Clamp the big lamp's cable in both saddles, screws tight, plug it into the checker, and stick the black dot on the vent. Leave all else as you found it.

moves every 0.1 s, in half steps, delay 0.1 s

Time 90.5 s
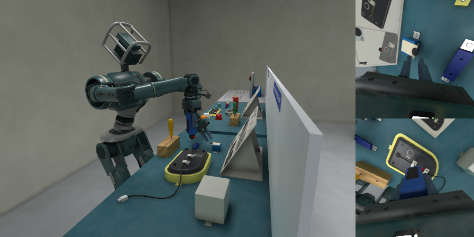C514 R512571502500600499540499408042e444527473 L544613565554582479423558528019e529544646

hold
R500512500
hold
hold
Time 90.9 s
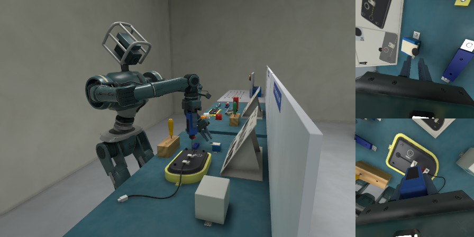C514 R512572502500600499540499409042e444527473 L544613565554582479423558528019e529544646

hold
hold
R500512500501502499500
hold
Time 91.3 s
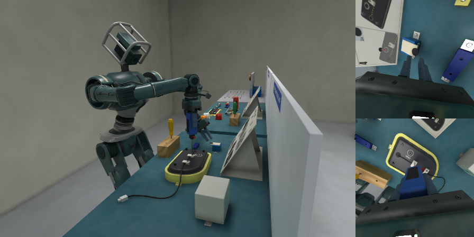C514 R512572502500600499541499409042e444527473 L544613565554582479423558528019e529544646

hold
hold
hold
hold
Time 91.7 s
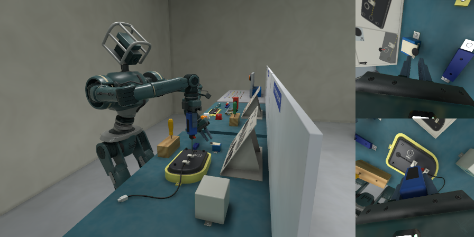C514 R512572502500600499541499409042e444527473 L544613565554582479423558528019e529544646

hold
R500512500
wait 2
R500510500501500499500
R500508500503496500500
R500504500503492500500
R500500500500488500500
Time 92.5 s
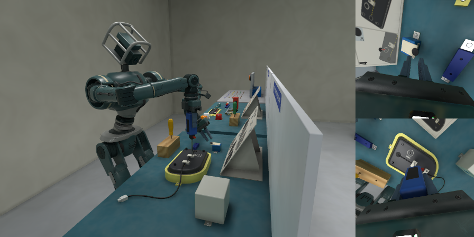C514 R512572502500600499543499410042e444527473 L544613565554582479423558528019e529544646

R500492500500490500500
R500484500
R500476500
R499478501
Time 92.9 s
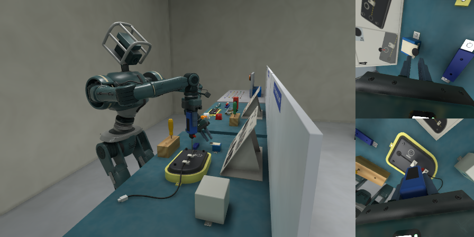C514 R512570502500600500548500412042e444527473 L544613565554582479423558528019e529544646

R500486500
R501494501
hold
hold
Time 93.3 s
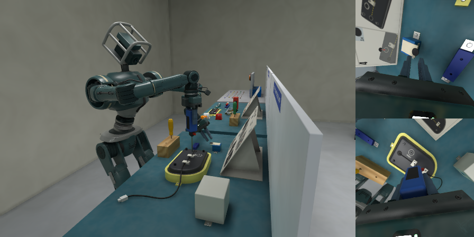C514 R512568502500600499548500412042e444525473 L544613565554582479423558528019e529544646

R492496509500496500500
R481494521500490500500
R465488541500480500500
R452486559500472500500
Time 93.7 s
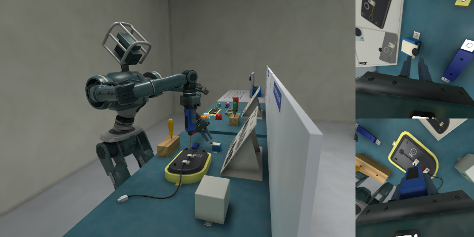C514 R509567507500600499554499416042e443525472 L544613565554582479423558528019e529544646

R441484574501468501500
R434484578501466501500
R433488583501464501500e501492501
R433496583500462500500e506494505
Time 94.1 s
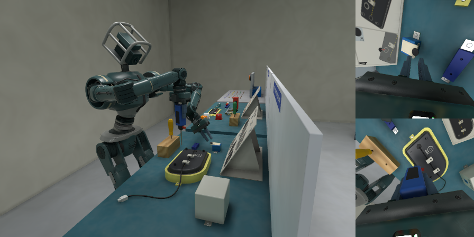C514 R496564523500600500573500432042e443524472 L544613565554582479423558528019e529544646

R433504583500462500500e513500512
R435512581501464501500e518504516
R439512577501466501500
R444512568501470501500
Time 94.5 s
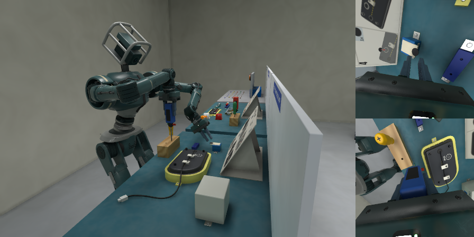C514 R484566538501600500587500451042e445524474 L544613565554582479423558528019e529544646

R460508550500478500500
R475504531500486500500
R488502513
R496500504
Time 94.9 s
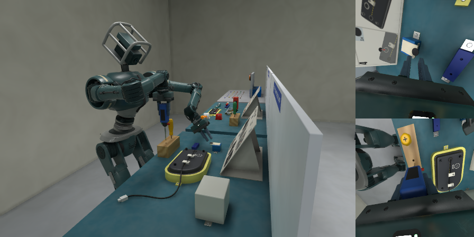C514 R476567547501600500593499464042e449524478 L544613565554582479423558528019e529544646

hold
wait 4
R502506504
R502514510
R502520510
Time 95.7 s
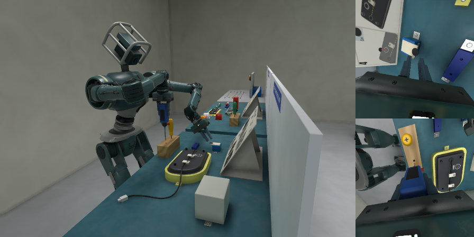C514 R476568548501600500593499464042e450525478 L544613565554582479423558528019e529544646

R502522510
R500522506
R499520501499500501500
R500514500
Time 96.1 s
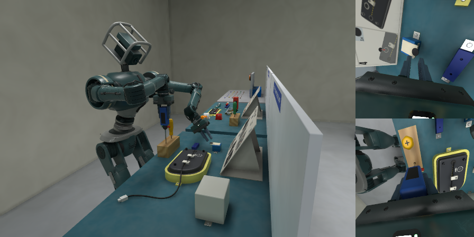C514 R477573550501600500593499464042e451527480 L544613565554582479423558528019e529544646

R500510500
hold
R500500500
hold
